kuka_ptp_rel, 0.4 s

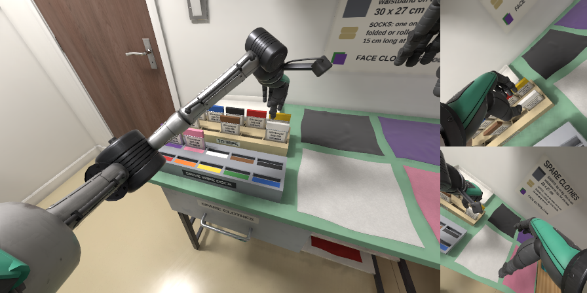R joints 105 41 -52 108 -111 110 -126, 511 -145 1129, 0 0 -100, 100 0 0, 96, tips 15 -12 123, 21 106 124, 4 106 125, -13 107 122, -28 104 102. L joints 79 17 -47 84 34 -87 34, 662 48 957, 7 1 -100, -98 17 -7, 31, tips 15 -24 124, 21 -70 126, 4 -70 125, -12 -70 121, -28 -72 109. Torso joints 179. Base. Head 20 30. Camera 176 30 1231, 69 30 -66, 33 -94 -7

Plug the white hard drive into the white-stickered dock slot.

R: PTP_REL {A1 -0.05, A2 0.13, A3 0.07, A4 0.08, A5 0.05, A6 -0.03, A7 -0.03}
L: PTP_REL {A1 -3.64, A2 -1.25, A3 -2.11, A4 -2.07, A5 -3.30, A6 4.99, A7 1.13}
